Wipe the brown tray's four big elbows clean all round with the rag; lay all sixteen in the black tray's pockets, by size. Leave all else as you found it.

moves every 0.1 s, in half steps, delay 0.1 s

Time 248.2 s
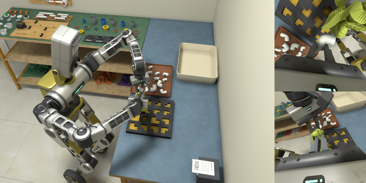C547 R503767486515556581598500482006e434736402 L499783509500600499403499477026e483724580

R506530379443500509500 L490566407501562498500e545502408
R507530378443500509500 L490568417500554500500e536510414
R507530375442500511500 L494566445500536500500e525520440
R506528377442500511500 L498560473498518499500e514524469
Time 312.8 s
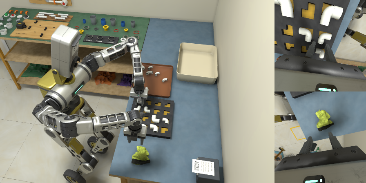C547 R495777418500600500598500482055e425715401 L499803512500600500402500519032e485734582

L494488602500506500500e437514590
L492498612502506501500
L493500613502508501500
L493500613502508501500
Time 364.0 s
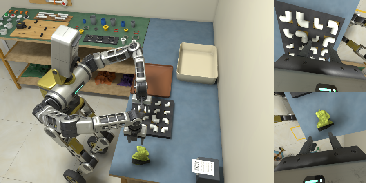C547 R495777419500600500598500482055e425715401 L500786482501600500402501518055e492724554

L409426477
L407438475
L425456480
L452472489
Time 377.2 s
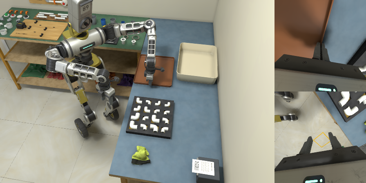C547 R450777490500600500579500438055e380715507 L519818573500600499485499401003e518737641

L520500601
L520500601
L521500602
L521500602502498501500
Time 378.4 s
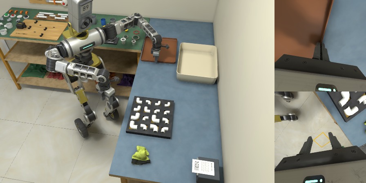C547 R450777490500600500579500438055e380715507 L533817640500600499486499401003e488755696

L520500601502498501500e447518533
L521500602e454516525
L521500602e459510521
L520500601501498498500e462502519
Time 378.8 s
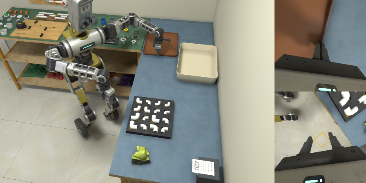C547 R450777490500600500579500438055e380715507 L538818662499600499487499401003e478758702

L520500601e470502514
L521500602e478502510
L521500602500498500500e487500506
L521500602e493498503
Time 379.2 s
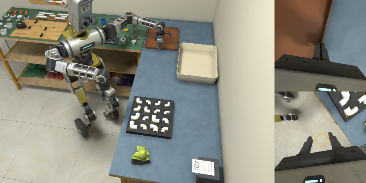C547 R450777490500600500579500438055e380715507 L542818684500600499488499401003e473758704

L521500600e503498499
L524500595501498498500e512498496
L534500570501496498500e531496488
L544500535500494500500e543494480
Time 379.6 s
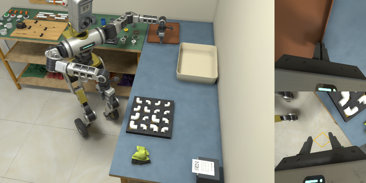C547 R450777490500600500579500438055e380715507 L548818703500600499490499401003e476758703

L545500507502494501500e548494476
L541500495
L530500493501498498500
L519500495
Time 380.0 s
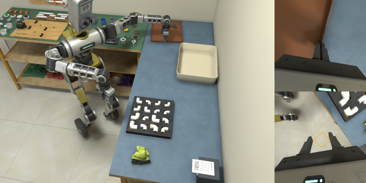C547 R450777490500600500579500438055e380715507 L556818704499600500493500400003e485756698

L510500499
hold
hold
L501500498
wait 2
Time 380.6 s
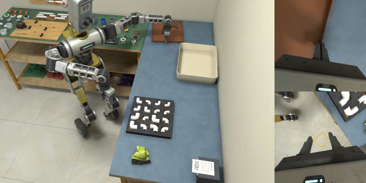C547 R450777490500600500579500438055e380715507 L557818703500600500494500400002e486756697

L500500500500500500511
hold
hold
hold
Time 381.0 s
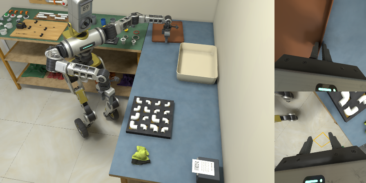C547 R450777490500600500579500438055e380715507 L557818703500600500494500400013e486756697

L500498500
L500488500
L500474500
L500452500
L500436500500500500515
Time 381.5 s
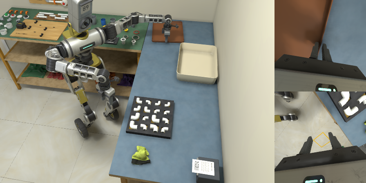C547 R450777490500600500579500438055e380715507 L557814703500600500493500400013e485755698

L500428500
L502426497500498500500e507490497
L504428482503490499500e506496494
L509436459507478497500e511494493
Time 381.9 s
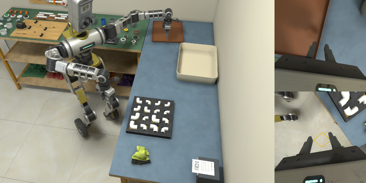C547 R450777490500600500579500438055e380715507 L557798703500600500495500400028e486752698

L517462426510462495500
L524488400514448492500
L524498388515442491500
L525500386515440488500
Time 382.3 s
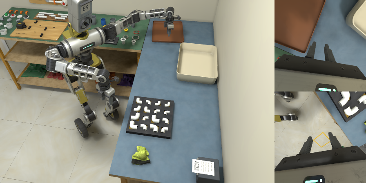C547 R450777490500600500579500438055e380715507 L561791686503599510525508404028e491750694

L525500386513440487500
L525500386514442485500
L525500386513442482500
L524500385513442480500
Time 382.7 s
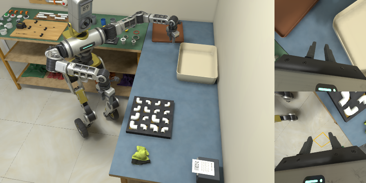C547 R450777490500600500579500438055e380715507 L566791661507597523564513425028e502747683

L524498388511442479500
L524498388509442477500
Re500500500 L525498391510446476500e547484402
L521498400510452476500e537486403
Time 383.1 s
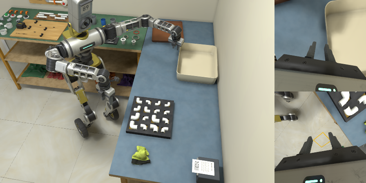C547 R450777490500600500579500438055e380715507 L572791636510593534591505459028e513744663

L515500430506466483500e522490427
L508506460502480489500
L505504484
L502502497501498498500
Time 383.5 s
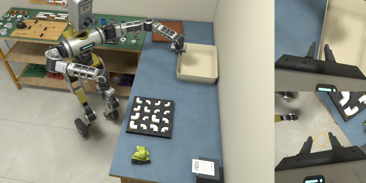C547 R450777490500600500579500438055e380715507 L574791623513590541598495480028e517743652

L500500500
L500500500500500500500
L501504503
L503528514
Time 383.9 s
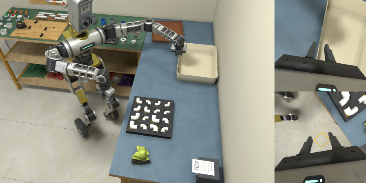C547 R450777490500600500579500438055e380715507 L575791623513590541598495480028e517743652

L506554525
L507564530
L507562530
L507552523
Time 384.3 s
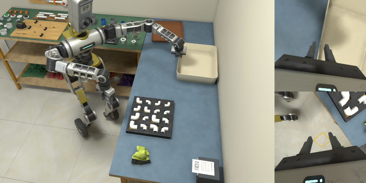C547 R450777490500600500579500438055e380715507 L576802628513590541598495480028e516747655

L506540518
L504524512
L501512506
hold
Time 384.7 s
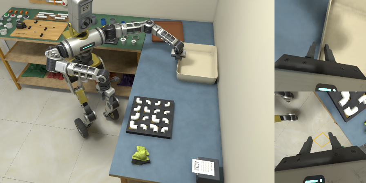C547 R450777490500600500579500438055e380715507 L577810632513590541598495480028e516748655

L500500500
L500498500500500500471
hold
L500500500
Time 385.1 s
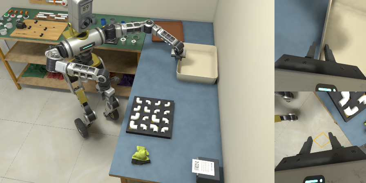C547 R450777490500600500579500438055e380715507 L577810632513590541598495480005e516748655

hold
hold
hold
hold
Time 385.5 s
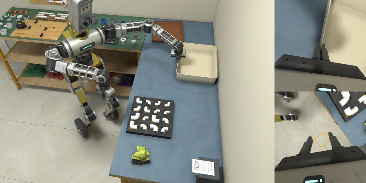C547 R450777490500600500579500438055e380715507 L577809632515590541598492481003e516748656

L497502505500504507500
L494502510500506507500
L491502518499514509500
L486502527499520509500
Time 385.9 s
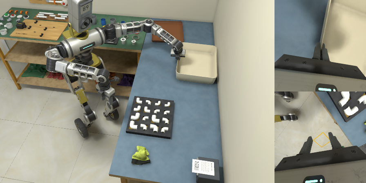C547 R450777490500600500579500438055e380715507 L576810634517590540597493476003e515748660

L483502534497526508500
L483502539497532508500
L481502542497534508500
L481502542497534508500
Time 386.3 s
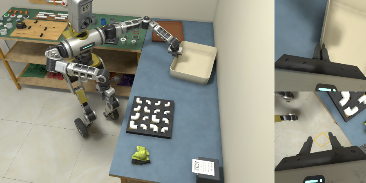C547 R450777490500600500579500438055e380715507 L573810642524591535590492457003e509748673

L481502542500532507500
L481502542501534506500
L481500542502534504500
L483500543503534502500
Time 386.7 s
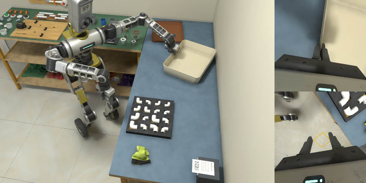C547 R450777490500600500579500438055e380715507 L569810651530591528578493437004e501747685

L485500540505534503500
L487502537505536503500
L492500532503536502500
Re498500499 L494500529502534504500e467504527
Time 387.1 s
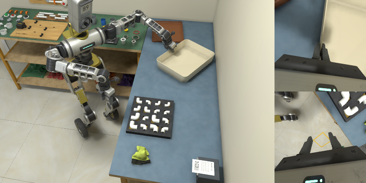C547 R450777490500600500579500438055e380715507 L567810659536591521560494421005e492746693

L496500526502534504500
L495502523502534504500
L496500521502534504500
L498500522503536502500
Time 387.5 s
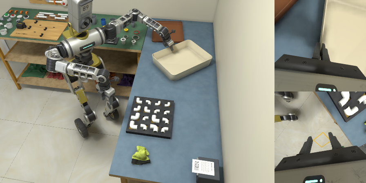C547 R450777490500600500579500438055e380715507 L566810664539591511541494409005e486747698

L498500522503536499500
L497500524503534499500
L498500522504534500500
L499500521506532499500e484504511
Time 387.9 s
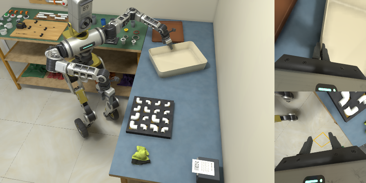C547 R450777490500600500579500438055e380715507 L566810669542591501518493402004e480746701

L498500518506526499500e480508509
L497500512504522498500
L497500508503516499500
L500500504503512499500
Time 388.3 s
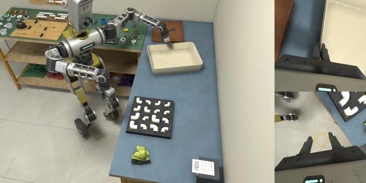C547 R450777490500600500579500438055e380715507 L566810672543590496504494400004e477748703

L501500503
hold
hold
hold
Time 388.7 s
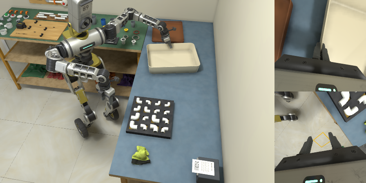C547 R450777490500600500579500438055e380715507 L566810672542591494501492400003e477748703

L501500503506502499526
hold
L500500500506500499500
hold
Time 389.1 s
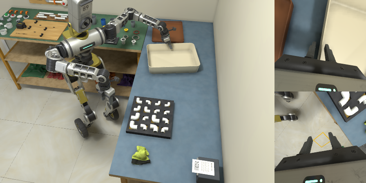C547 R450777490500600500579500438055e380715507 L566810672542590495501494400029e477748703

L500492500502500504500
L499480502503500511500
L494458501502500523526
L490432501503500537500
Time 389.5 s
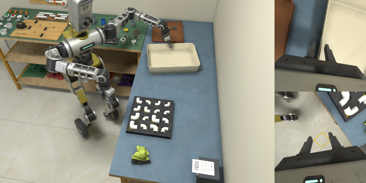C547 R450777490500600500579500438055e380715507 L565805672534594497501496400031e480746702

L490414501505500545500
L489402498504500547500
L489412498503500537500
L491434499501500522500
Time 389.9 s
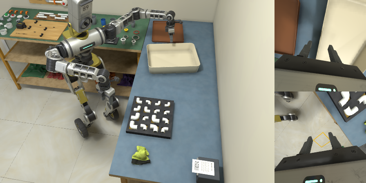C547 R450777490500600500579500438055e380715507 L563786672504600500502500400055e492743693

L497460501501500510500
L499484502
hold
hold
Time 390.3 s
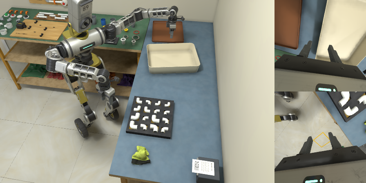C547 R450777490500600500579500438055e380715507 L562781672500600500502500400055e495743691

hold
hold
hold
hold
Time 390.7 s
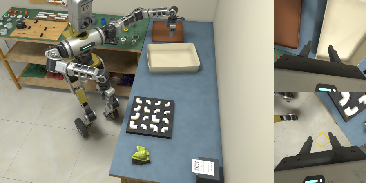C547 R450777490500600500579500438055e380715507 L562781672500600500502500400055e495743691

hold
hold
hold
hold
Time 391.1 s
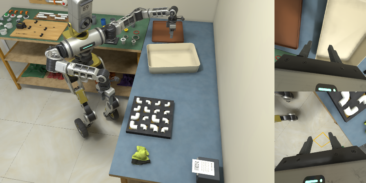C547 R450777490500600500579500438055e380715507 L562781672500600500502500400055e495743691

done
